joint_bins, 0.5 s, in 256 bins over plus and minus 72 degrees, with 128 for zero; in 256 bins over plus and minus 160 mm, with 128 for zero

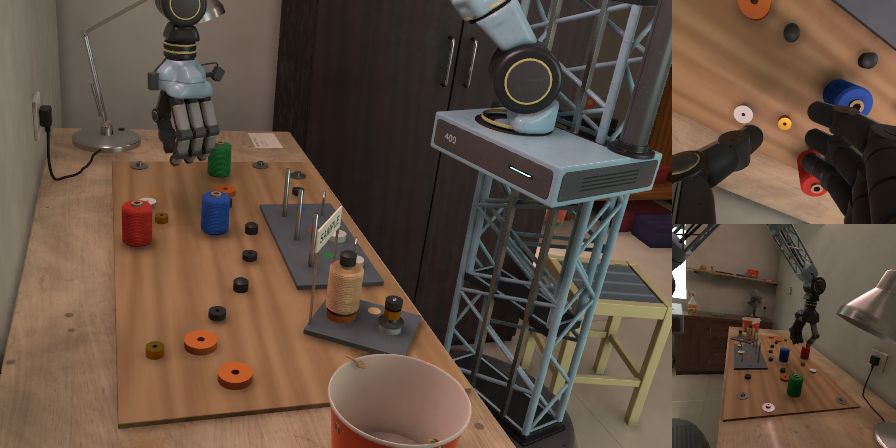R joints 39 38 22 99 -17 48 -111, 693 -257 156, -1 2 -100, -22 98 2, 43, tips 0 -34 176, 30 32 178, 0 32 178, -30 32 178. Torso joints 527. Camera 1171 1009 623, -52 -75 -41, -85 52 11

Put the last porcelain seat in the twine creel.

128 146 124 112 125 126 127 71 128 128 128 128 128 128 128 128 128 128 128 128 128
